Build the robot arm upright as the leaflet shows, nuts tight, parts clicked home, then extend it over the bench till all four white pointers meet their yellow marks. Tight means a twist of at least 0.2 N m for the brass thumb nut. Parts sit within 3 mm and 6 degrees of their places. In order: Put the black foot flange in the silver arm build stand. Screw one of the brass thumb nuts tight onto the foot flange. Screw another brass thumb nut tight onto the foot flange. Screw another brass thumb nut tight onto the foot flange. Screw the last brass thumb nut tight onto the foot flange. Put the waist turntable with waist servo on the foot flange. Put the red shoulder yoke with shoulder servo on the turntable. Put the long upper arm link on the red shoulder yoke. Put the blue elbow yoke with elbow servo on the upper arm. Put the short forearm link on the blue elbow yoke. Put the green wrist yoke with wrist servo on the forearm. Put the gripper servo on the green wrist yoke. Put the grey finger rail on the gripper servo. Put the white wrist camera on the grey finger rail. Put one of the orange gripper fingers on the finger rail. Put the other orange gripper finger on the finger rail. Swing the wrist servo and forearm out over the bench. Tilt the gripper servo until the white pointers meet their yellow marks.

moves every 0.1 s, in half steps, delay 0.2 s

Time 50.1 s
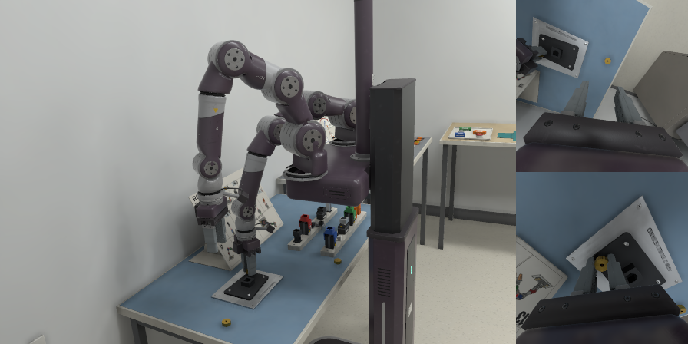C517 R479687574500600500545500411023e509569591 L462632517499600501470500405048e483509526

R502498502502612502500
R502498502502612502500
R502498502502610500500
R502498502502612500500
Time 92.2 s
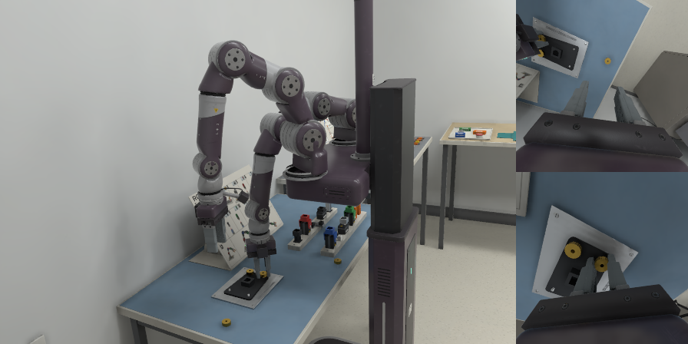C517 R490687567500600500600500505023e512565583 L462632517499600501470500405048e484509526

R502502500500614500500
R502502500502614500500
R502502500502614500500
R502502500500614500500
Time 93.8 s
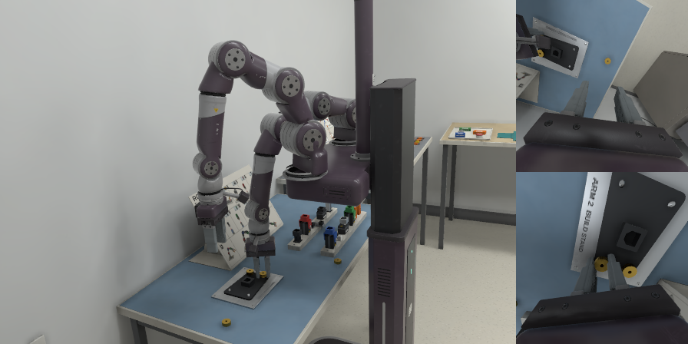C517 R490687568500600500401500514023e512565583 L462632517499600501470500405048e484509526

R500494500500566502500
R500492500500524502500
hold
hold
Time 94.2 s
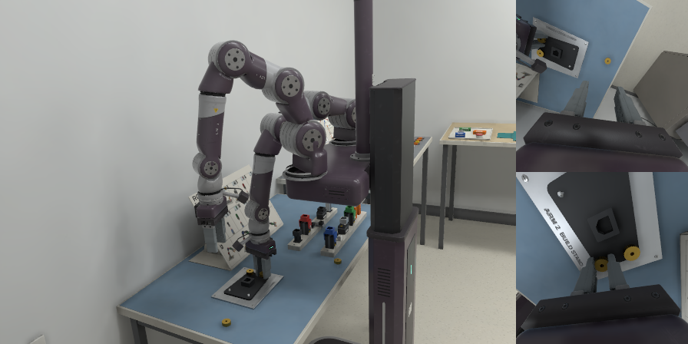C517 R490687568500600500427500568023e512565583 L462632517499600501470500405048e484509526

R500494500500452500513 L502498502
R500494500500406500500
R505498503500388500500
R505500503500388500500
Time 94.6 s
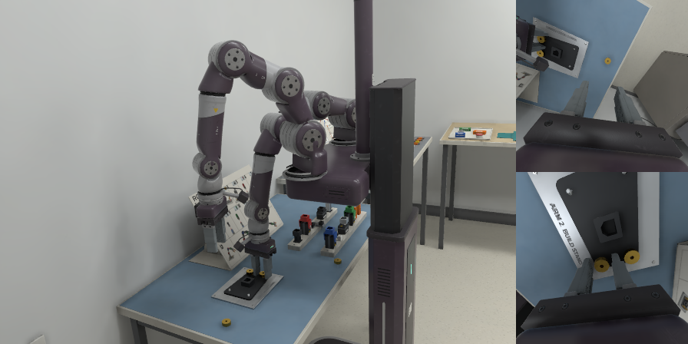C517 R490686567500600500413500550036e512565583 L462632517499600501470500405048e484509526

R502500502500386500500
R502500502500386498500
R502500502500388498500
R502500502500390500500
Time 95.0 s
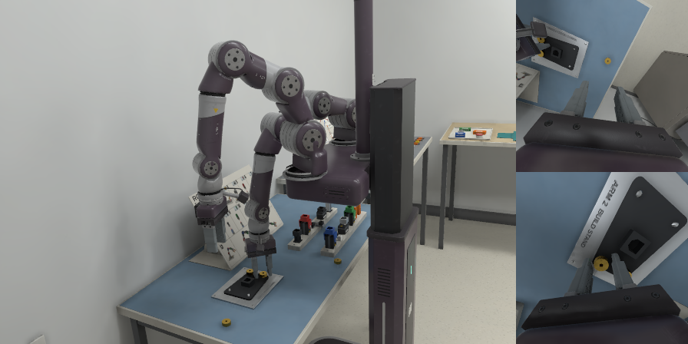C517 R490686567500600500405500468036e512565583 L462632517499600501470500405048e484509526

R502500502498386500500
R502498502500388498500
R502498502500390500500
R502500500500388500500
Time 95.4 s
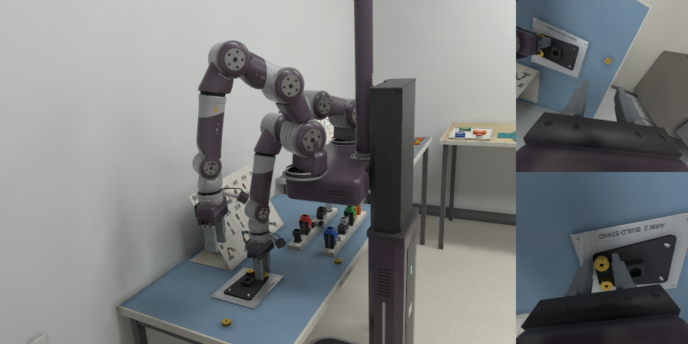C517 R490687568500600500459500409036e512565583 L462632517499600501470500405048e484509526

R502500500500388498500
R502498502500386498500
R502498502498386500500
R502498502498386500500
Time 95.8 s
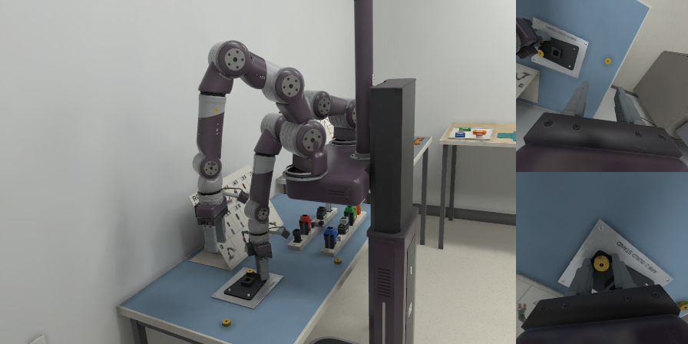C517 R490687567500600500540500408036e513565583 L462632517499600501470500405048e484509526

R502500502500388500500
R500500500500386500500
R502498500500388500500
R502498502500388500500
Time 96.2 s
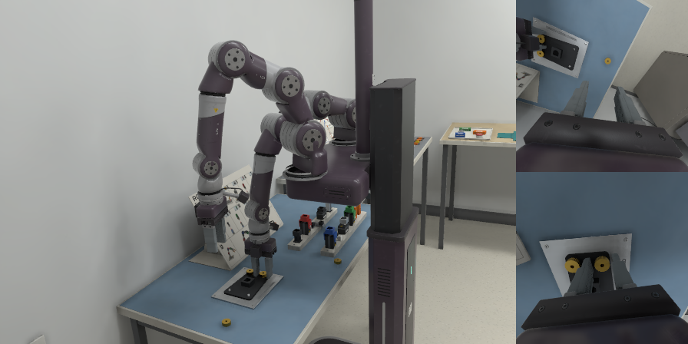C517 R490687568500600500595500469036e513565583 L462632517499600501470500405048e484509526

R502498502500388500500
R500500502498386500500
R500500500498388500500
R502500502500386500500
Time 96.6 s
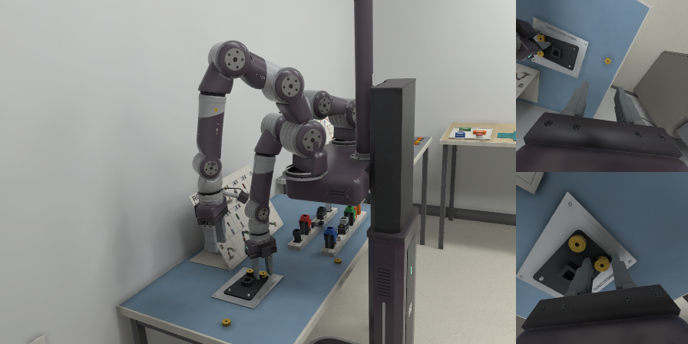C517 R490687567500600500587500550036e513565583 L462632517499600501470500405048e484509526

R502498502500388500500
R502498500500386500500
R502498500500388500500
R502498502498394498500
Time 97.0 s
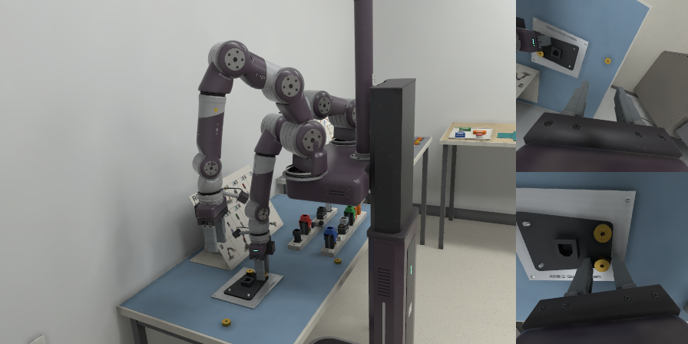C517 R490687568500600500521500598036e513566583 L462632517499600501470500405048e484509526

R500498502498434498500
R500500502500476500500
hold
R502498500
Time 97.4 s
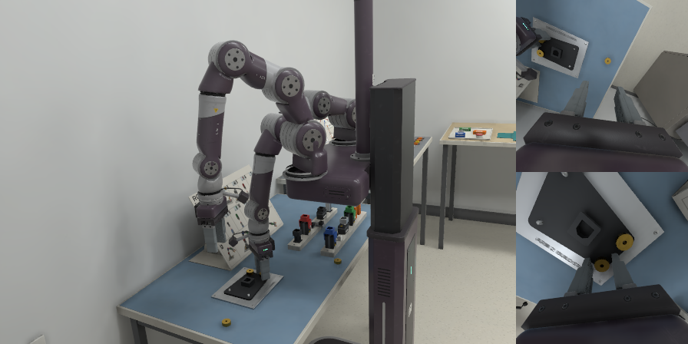C517 R490687568500600500461500592036e513566584 L462632517499600501470500405048e484509526

R502498500500508500471
R502498500500546500500
R502498500500588502500
R502498500500610502500
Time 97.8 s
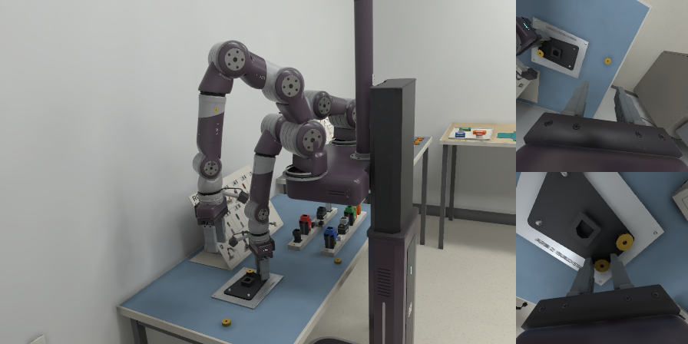C517 R490687568501600500467500594025e513566583 L462632517499600501470500405048e484509526

R502498500500612502500
R502498500500614500500
R502498500500614500500
R502498500502612500500
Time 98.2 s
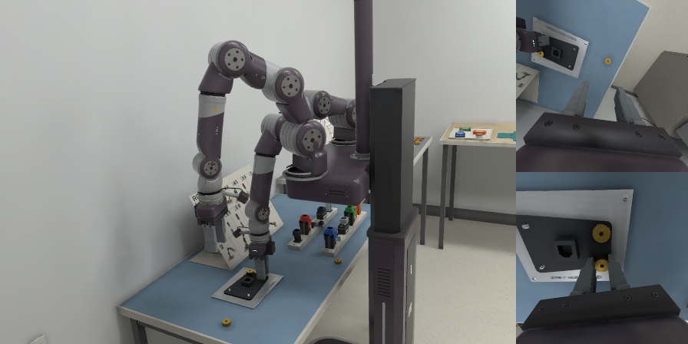C517 R490687568500600500544500590025e513566583 L462632517499600501470500405048e484509526

R502498500502612500500
R502498500500612500500
R500498500500614500500
R500498500500614500500
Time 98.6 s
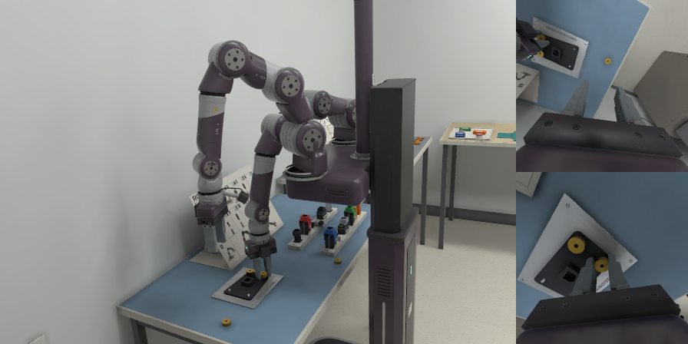C517 R490687568500600500596500528025e513566584 L462632517499600501470500405048e484509526

R500498500500614502500
R500498500502612502500
R500498500500612500500
R500498500500612500500
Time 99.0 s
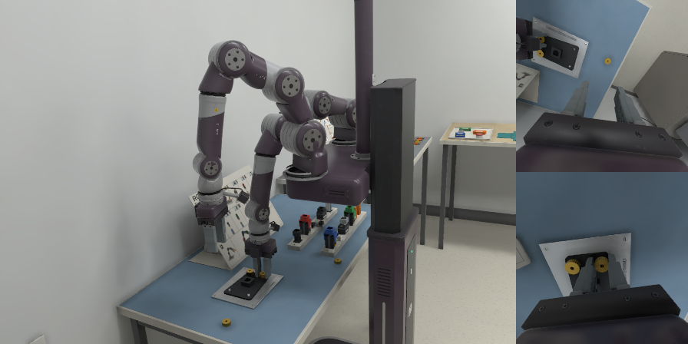C517 R490687568500600500585500447025e513566584 L462632517499600501470500405048e484509526

R500498500500614502500
R500498500500612502500e495498495
R500498500500612502500
R500500500500614502500
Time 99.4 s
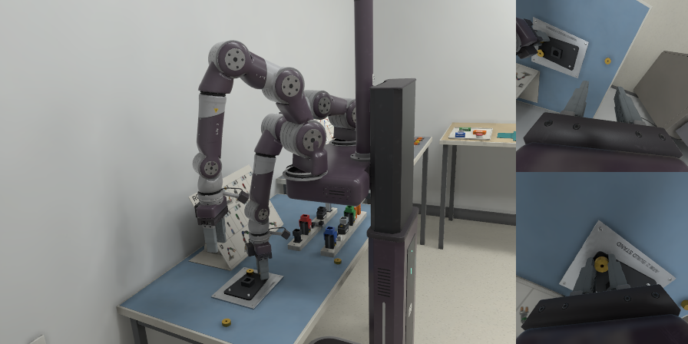C517 R490687568500600500517500401025e513566584 L462632517499600501470500405048e484509526

R500500500500614502500
R500500500500610502500
R500500500500614500500
R500500500500612500500
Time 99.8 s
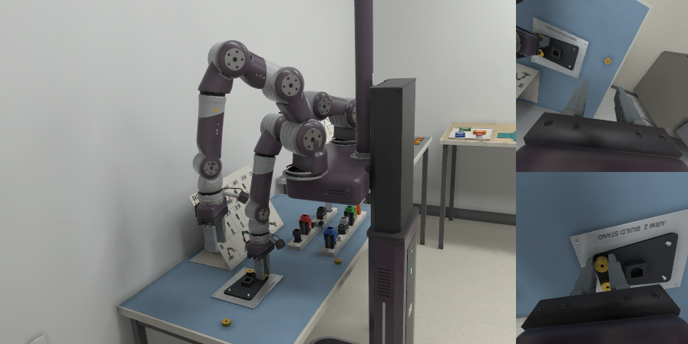C517 R490687567500600500438500421025e512566583 L463632517499600501470500405048e483509526

R500500502502614502500
R500500502502612502500
R500500500500612500500
R500500500500612500500
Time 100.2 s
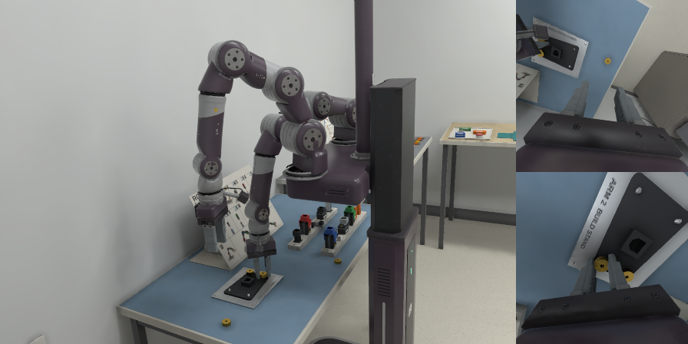C517 R490687568500600500400500493025e512566583 L462632517499600501470500405048e483509526

R500500500500604502500
R500500500500568502500
hold
hold
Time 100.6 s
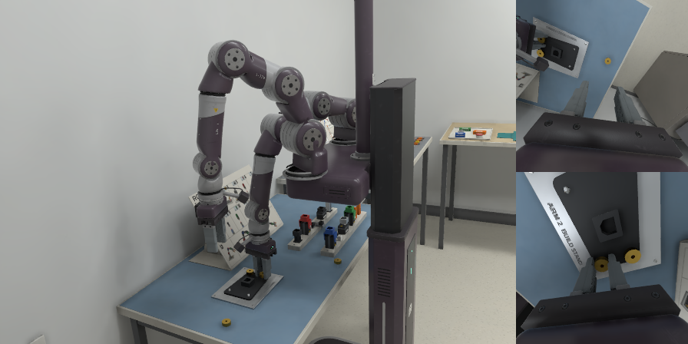C517 R490687568500600500424500565025e512566583 L463632517499600501470500405048e483509526

hold
R500498500500454500511
R500498500500406500500
R502500502500388500500
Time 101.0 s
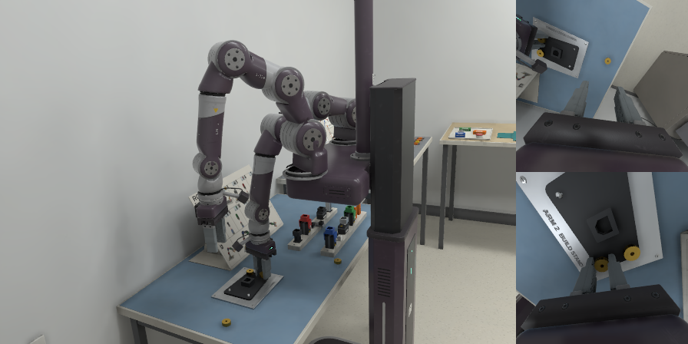C517 R490687567500600500425500566029e512566583 L462632517499600501470500405048e483509526

R504500501498386500500
R502498502498388500500
R502498502500388500500
R502498502500386500500
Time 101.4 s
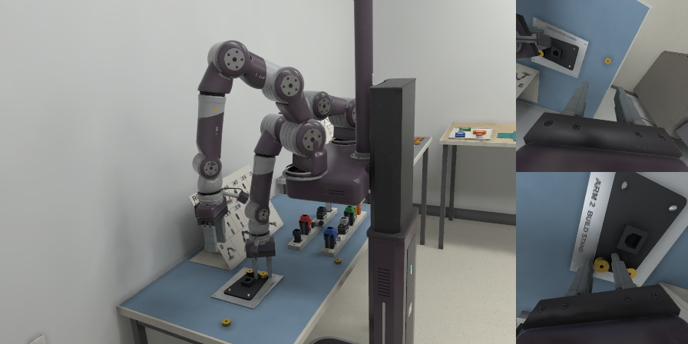C517 R490687567500600500401500490036e512566583 L462632517499600501470500405048e483509526

R502498502500386498500
R502498502500388498500
R502500502500388500500
R502500502500388500500
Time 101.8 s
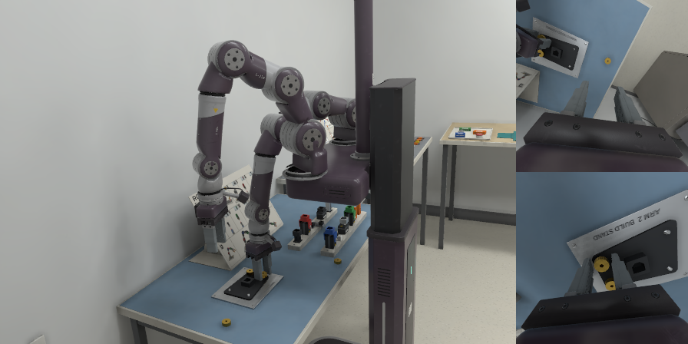C517 R490687567500600500442500419036e512566583 L462632517499600501470500405048e483509526

R502498500500386500500
R500498500500388498500
R500498502500388498500
R502498502498386500500
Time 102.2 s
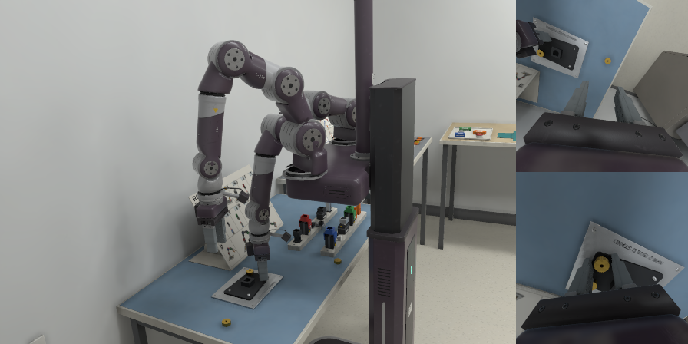C517 R490687567500600500520500402036e513566583 L462632517499600501470500405048e483509526

R502498502498386500500
R502498502500386500500
R502500500500386500500
R502500500500386500500
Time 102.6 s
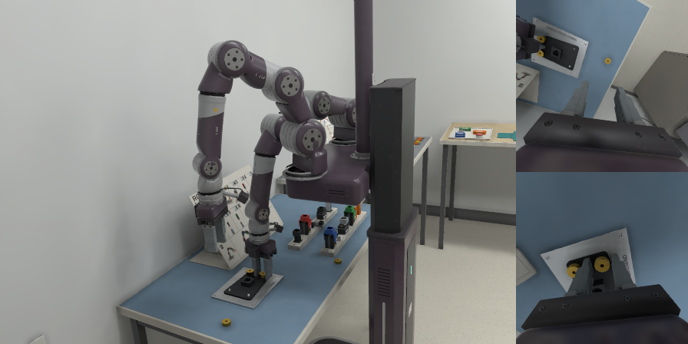C517 R490687568500600500586500449036e512566583 L462632517499600501470500405048e483509526

R500498502500388500500
R500498502500386500500
R502498500498388500500
R502498500498386500500
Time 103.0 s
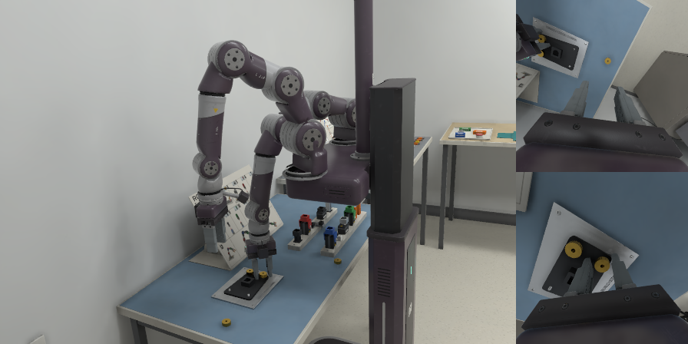C517 R490687568500600500598500521036e513566583 L462632517499600501470500405048e483509526

R502498502500388500500
R502498502500388500500
R502498500500388500500
R500498500500388500500
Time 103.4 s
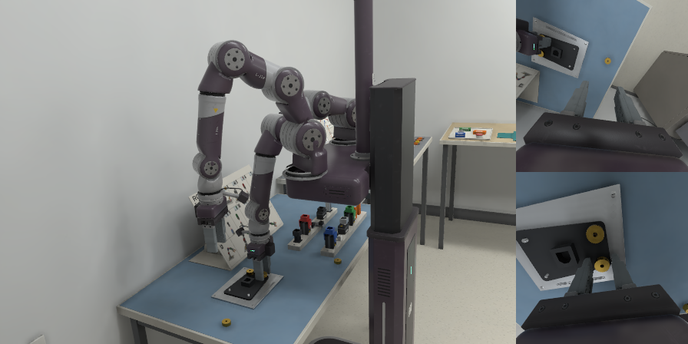C517 R490687568500600500541500591036e513566583 L462632517499600501470500405048e483509526

R500500502500394498500
R502500502498434498500
R502498502498476500500
hold
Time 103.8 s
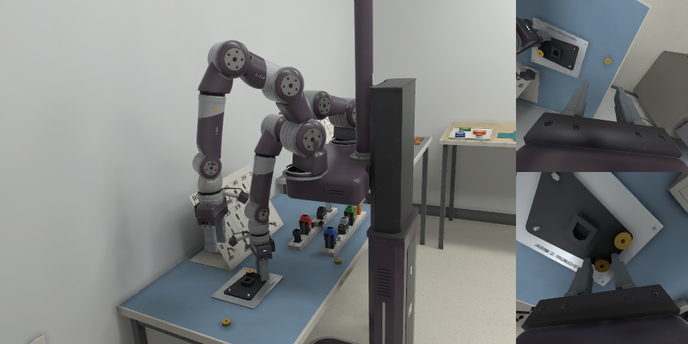C517 R490687568501600501465500594036e513566583 L462632517499600501470500405048e483509526

hold
R502498500500548500471
R502500500500594500500
R500500500500614502500
